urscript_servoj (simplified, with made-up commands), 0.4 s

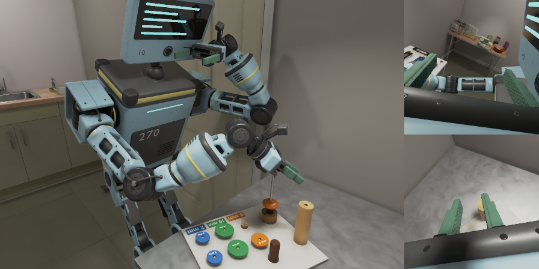R joints 84 0 -39 81 -145 72 6, 666 70 226, 59 54 -60, 67 -74 -1, 33. L joints 103 19 -18 135 -93 75 38, 303 11 533, 15 -98 -14, -98 -17 13, 110. Torso joints 415. Base. Camera 915 -541 580, -67 65 -35, 70 71 -1
right: servoj([1.4724, -0.0076, -0.6809, 1.4126, -2.5340, 1.2629, 0.1123])
right: rq_move(179)
left: servoj([1.8005, 0.3229, -0.3222, 2.3502, -1.6203, 1.3170, 0.6641])
left: rq_move(0)
set_torso([0.415])
set_base([0.000, 0.000, 0.0000])

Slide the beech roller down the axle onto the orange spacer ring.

right: servoj([1.4349, 0.0155, -0.6852, 1.4281, -2.5380, 1.2249, 0.0988])
right: rq_move(109)
left: servoj([1.8008, 0.3223, -0.3231, 2.3497, -1.6210, 1.3169, 0.6640])
